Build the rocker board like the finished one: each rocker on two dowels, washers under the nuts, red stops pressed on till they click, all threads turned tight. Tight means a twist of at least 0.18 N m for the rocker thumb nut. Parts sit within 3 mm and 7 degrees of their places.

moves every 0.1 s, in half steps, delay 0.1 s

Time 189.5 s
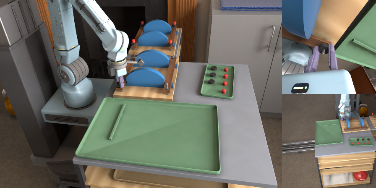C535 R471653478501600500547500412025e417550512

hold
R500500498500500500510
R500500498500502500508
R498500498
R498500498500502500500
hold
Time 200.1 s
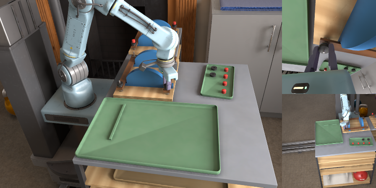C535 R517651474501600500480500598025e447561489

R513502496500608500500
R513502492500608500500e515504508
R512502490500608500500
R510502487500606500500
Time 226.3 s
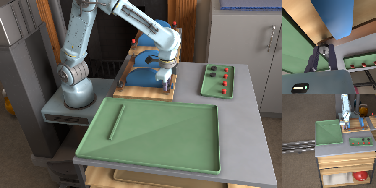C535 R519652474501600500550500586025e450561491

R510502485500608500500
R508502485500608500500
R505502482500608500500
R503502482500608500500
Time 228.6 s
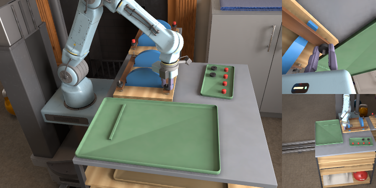C535 R520652469501600501571500430025e455562499

R499502496
hold
R500500498498500500500
hold
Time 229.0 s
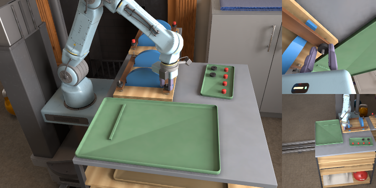C535 R520653469501600500571500429033e455562499

hold
hold
R500480500
R502460500500500500503
R506460503500496500500
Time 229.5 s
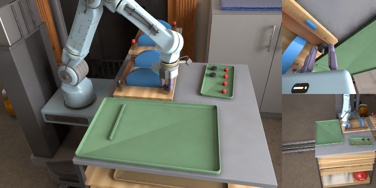C535 R520651469501600500571499429033e455562499

R513472508500490500500
R525488524500470500500
R541502540500446500500
R555512554500430502500
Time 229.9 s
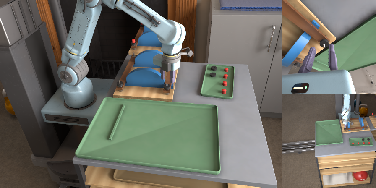C535 R523644471501600500578499438036e454561500

R562512561500422500500
R566512564500418500500
R565512566500416500500
R567514568500416500500
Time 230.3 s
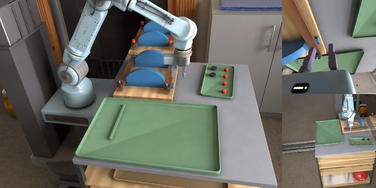C535 R536647484501600500600499490036e462566501

R565512566500416500500
R567512566500416500500
R565512566500418498500
R565512566500418498500
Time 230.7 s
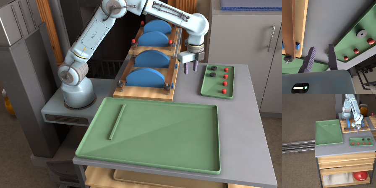C535 R551649499500600500585500552036e474573502

R567512566500416500500
R565514566500416500500
R564512564500418500500
R557510557500424500500
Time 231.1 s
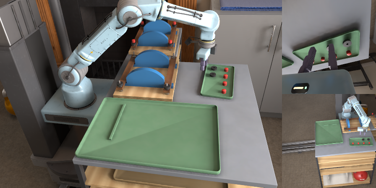C535 R565652513500600500537500593036e486584505

R546512545500434500500
R530516531500460498500
R516520516500486498500
R507512507
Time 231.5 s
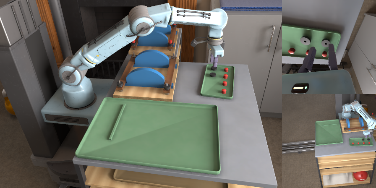C535 R575655523500600500492500600036e495596510

R502504500
R500500498500500500500
hold
R500500500
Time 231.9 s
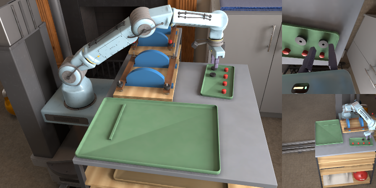C535 R576656524501600500491500600036e496597511

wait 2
R500502500
R498506500
R498512500e501502490
R500516500
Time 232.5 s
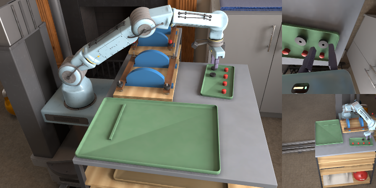C535 R576657524500600500490500600036e496597511

R500520498
R501520496
R501514496
R500508498
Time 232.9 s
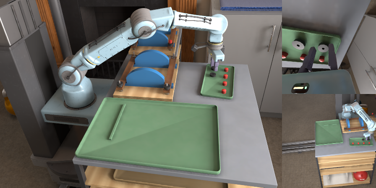C535 R576661524500600500490500600036e497598509

hold
hold
R500500500500500500464
hold
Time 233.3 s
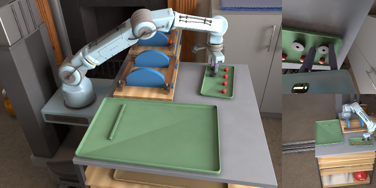C535 R576662523500600500491500600036e497598509

hold
hold
hold
hold
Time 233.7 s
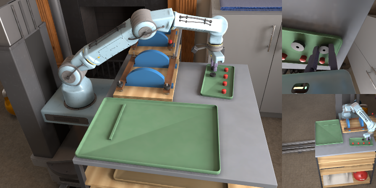C535 R576662523500600500491500600025e497598509

hold
hold
R498482500
R492466503500496500500
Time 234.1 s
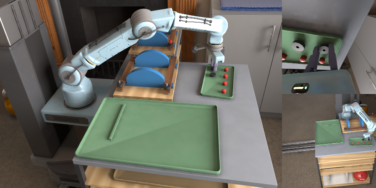C535 R576662523500600500491500600025e497598509

R472466510500476500500
R449474519500450500500
R426472526500430500500
R409468531500416500500
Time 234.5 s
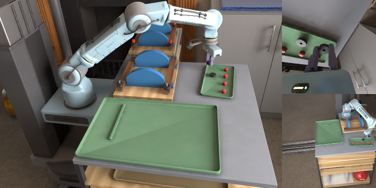C535 R568655526501600500465500594025e492591508

R400466534500410500500
R400464534500410502500e428438480
R400466536500410502500e430446482
R402466534500412500500e431448486
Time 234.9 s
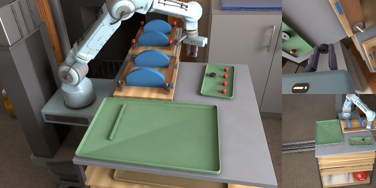C535 R546647534501600500414501551025e476575503

R413470530500420500500e437456491
R432478523500434502500
R455494516502456502500
R477508509502480500500
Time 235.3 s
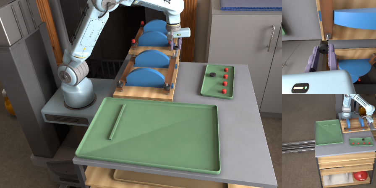C535 R529642540501600499400501497025e462566501

R492510503
hold
hold
hold
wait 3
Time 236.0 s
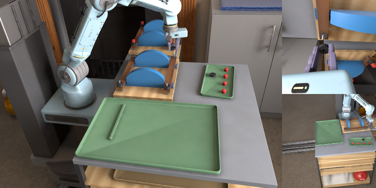C535 R527643540501600500400501493025e461565501

R501502492
R502502484
R503504482498500500500
R502506486
R501506492
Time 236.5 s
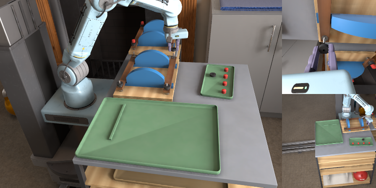C535 R527644538501600500400501493025e461565500

R501508494
R500510500
R500510502
R500508502
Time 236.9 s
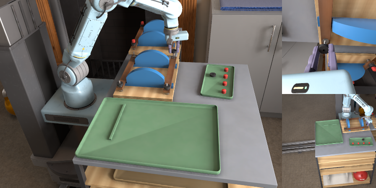C535 R528646537501600499400501493025e461565500

R500508500
hold
hold
hold
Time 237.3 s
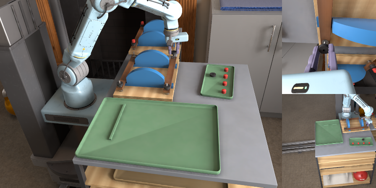C535 R528647537501600499400501493025e462565500

R500516500
R500530500
R502524500
hold
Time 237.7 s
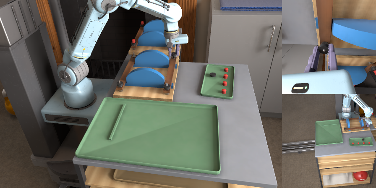C535 R528651537501600499400501493025e463566499

R500502500
hold
R500502500500508500500
R501502504502546500500
R501502508502586500500
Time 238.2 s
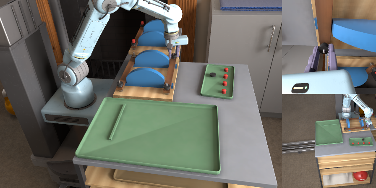C535 R528651537501600499400501495025e463566499

R505502511502604500500
R507502511502608500500
R509502509500608500500
R511502508500610500500
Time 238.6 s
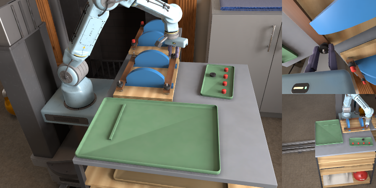C535 R528651539501600500421501561025e462565506

R511502506500608500500e505500521
R514502502500610500500
R514502500500610500500
R514502498500608500500
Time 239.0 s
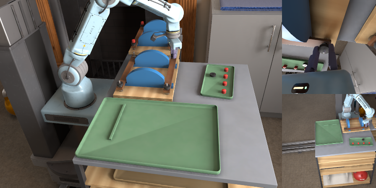C535 R530651541501600500492500600025e463565511

R515504496500608500500
R513504492500608500500
R512502490500608498500
R510502487500606498500
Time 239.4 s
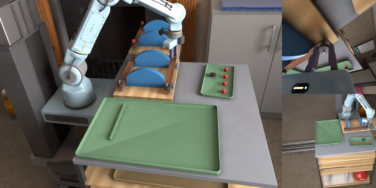C535 R533651540500600500567500574025e463565517

R508504487500608500500
R506504485500610500500
R502504484500608498500e496500512
R500504486500608498500
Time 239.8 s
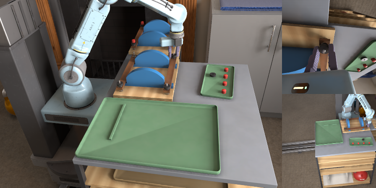C535 R534651538500600500600500502025e463565522

R498504486500608500500
R496504487500600500500
R497504492500564500500
R499504494500524500510
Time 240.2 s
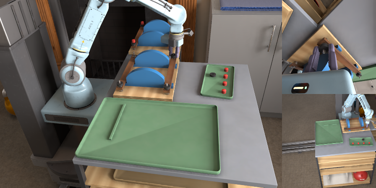C535 R533651536500600500572500431025e461564525

R501504496500504500509
R503502496500492500500
R506500501500454500500
R509500505500412500500
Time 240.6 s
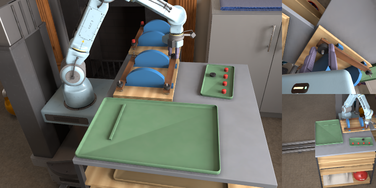C535 R533652535500600500566500425034e461564525

R508502511500392500500
R504500515500388498500
R500500514500388500500
R498500514500390500500
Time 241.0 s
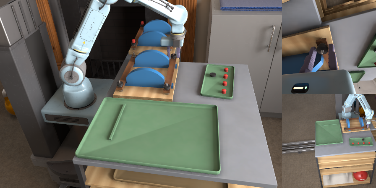C535 R535652537501600500599499490034e463565522

R496502516500390500500e506502475
R492500513500390500500
R488500510500388500500
R487500508500388500500
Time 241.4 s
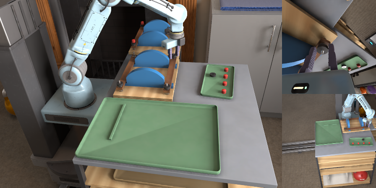C535 R534652540500600500574499568034e464565517

R487500506500390500500
R486500502500390498500
R486500500500392498500
R486498496500394500500
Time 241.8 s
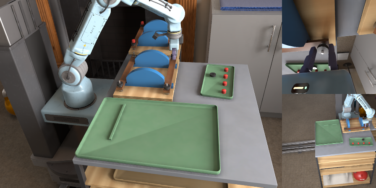C535 R531652541501600500498500600034e463565512

R487500494498394500500
R487500490500394500500e499502467
R489500490500394500500e501506464
R494502487500394500500
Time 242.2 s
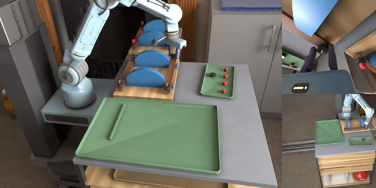C535 R528652540501600500426500568034e463565506

R496500487500394500500
R498500486500396500500
R502500486500394500500
R506500487500394500500
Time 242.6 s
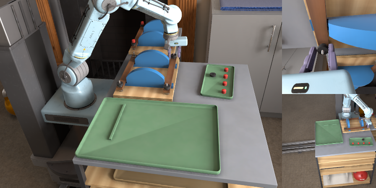C535 R527652537501600500400501494034e463567499

R508500487500396500500
R508500489500398500500
R509500491500400500500e517522464
R513500494500398500500e520524462
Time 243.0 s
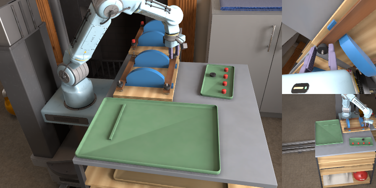C535 R528652534501600500434500425034e466570492

R513502496500408500466e526534457
R508500501500446500500e520526471
R503500505
hold
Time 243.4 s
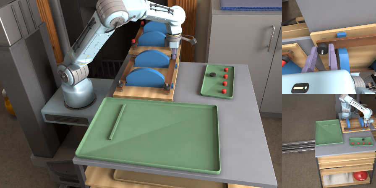C535 R531652534501600500491500400028e470576484

hold
hold
hold
R494500499500542500500e484478526
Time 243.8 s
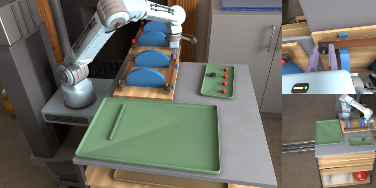C535 R531652534501600500491500400025e471576485

R490500501500586500500
R489500505500602500500
R489500507500602500500
R491500509500604500500
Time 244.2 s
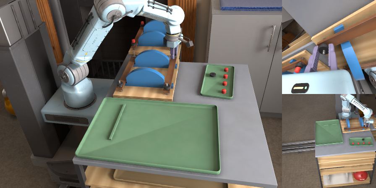C535 R529652535501600500445501417025e467571490

R493500509500606500500
R496500512502608500500
R498500512502606500500
R500500512500606500500
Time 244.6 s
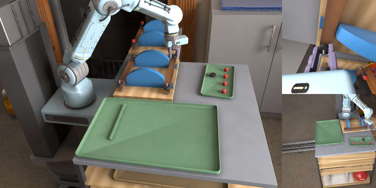C535 R528652537501600500402501482025e464567498

R505500511500604500500
R507502511500606500500
R509502509500606500500e501498524
R511502508500606500500e503500521
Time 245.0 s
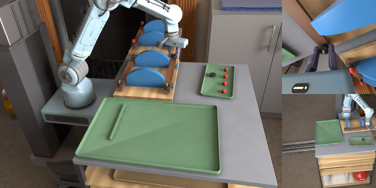C535 R528652539501600500419501558025e463565505

R511502506500606500500
R514502504500606500500
R514502500500606500500
R514502498500610500500
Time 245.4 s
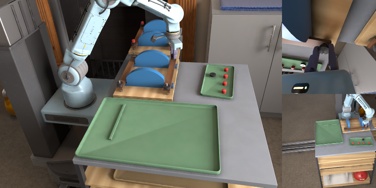C535 R530652541500600500486500599025e463565511

R515502496500610500500
R513502492500612500500
R512502490500610498500
R510502487500610500500
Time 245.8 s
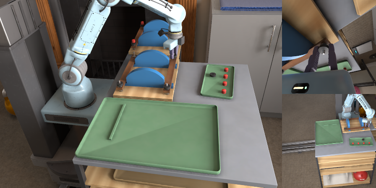C535 R533652540500600500565500576025e463565517

R508502487500610500500
R504502486500610500500e496500512
R502502484500610500500
R498502486500612500500
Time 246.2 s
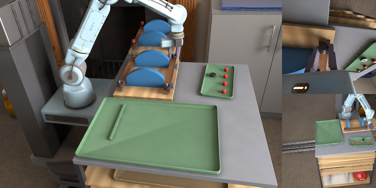C535 R534652538500600500600500503025e463565521

R496502485500612500500
R494502487500602500500
R495502491500560500500
R499502496500520500510
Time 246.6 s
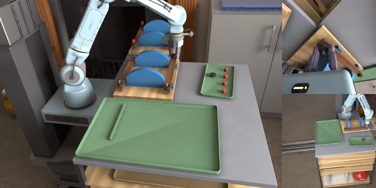C535 R533652535501600500571500429025e461564525

R501502496500502500509
R503502496500488500500
R506500503500448500500
R509498507500408500500
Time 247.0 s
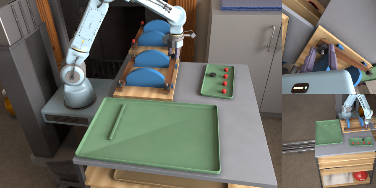C535 R533652535501600500566500425034e461564525

R508498511500392500500
R506500515500388500500
R502500516500388500500
R498500514500390500500e505502477
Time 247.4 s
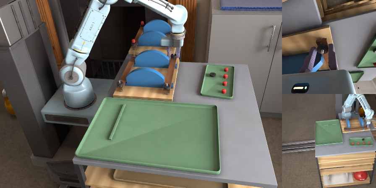C535 R535652537501600500600499492034e463565522

R494500513500390500500e504500474
R492502511500390500500e501500478
R488500510500388500500e499500480
R487500508500388500500e497498477
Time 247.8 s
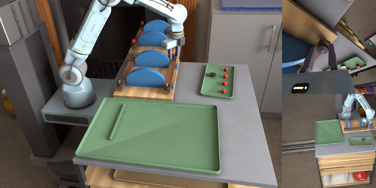C535 R534652540500600500572499569034e464565517

R487500506500390498500e497498477
R486500502500390498500e497498475
R484500500500392500500
R486500496500394500500
